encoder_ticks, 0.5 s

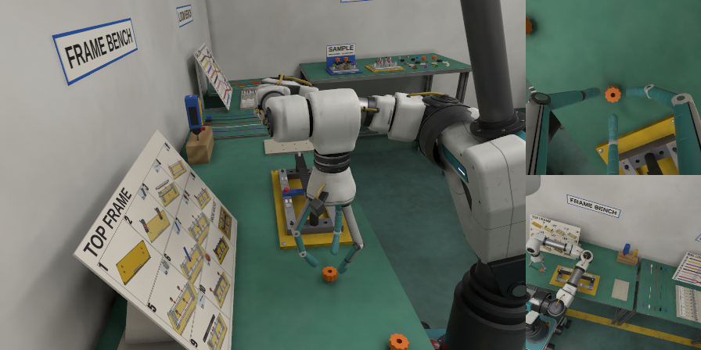R joints 118 8 -79 108 -77 99 -28, 396 106 39, 0 0 -100, 64 -77 0, 45, tips 0 -29 199, 25 14 199, -25 14 199. Torso joints 128. Base. Camera 447 650 510, 11 -88 -46, -99 -8 -7
3390,2144,1154,3276,1167,3180,1726,45,0,-29,199,25,14,199,-25,14,199,128,0,0,2048

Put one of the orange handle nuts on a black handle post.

3372,2143,1137,3285,1145,3166,1730,45,0,-29,200,26,14,199,-25,14,199,128,0,0,2048
